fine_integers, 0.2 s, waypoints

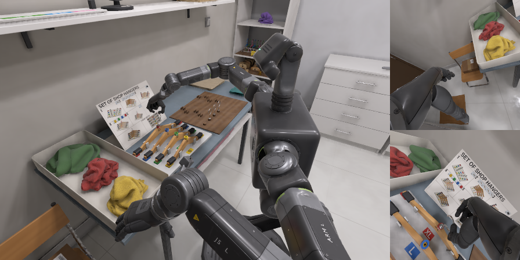R 589 -345 194, 0 0 -100, 100 -8 0, 9, tips 17 30 106, 18 65 107, 6 44 74, -10 40 66, -22 39 60. L 355 382 294, 0 0 -100, -100 0 0, 96, tips 15 12 123, 21 -106 124, 4 -106 125, -13 -107 122, -28 -104 102. Base. Camera 186 653 806, 15 -81 -57, -98 -18 0
58929,-34482,19398,23121,21263,-93,934,1742,2977,10631,1769,6461,10744,608,4361,7407,-1023,4009,6599,-2178,3868,5957,35518,38163,29373,22186,-22180,8,9600,1509,1201,12308,2107,-10566,12423,400,-10620,12530,-1251,-10691,12154,-2811,-10438,10221,0,0,0

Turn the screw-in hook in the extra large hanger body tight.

59165,-34588,19399,19193,24898,19,896,1730,2971,10631,1761,6453,10733,648,4383,7429,-1027,4013,6595,-2128,3916,5928,35537,38183,29376,22186,-22177,3,9600,1509,1201,12308,2107,-10566,12423,400,-10620,12530,-1251,-10691,12154,-2811,-10438,10221,1,-18,-3
